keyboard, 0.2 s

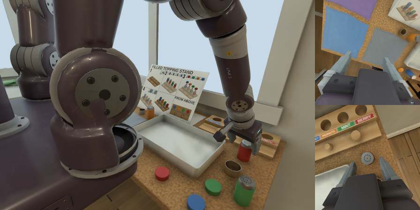R 307 321 449, 40 87 28, 58 0 -82, 70. L -317 148 865, 5 100 7, 82 0 -57, 94. Base. Camera 393, 1 37 93, 100 -2 0

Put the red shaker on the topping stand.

R> d9 f13 w7
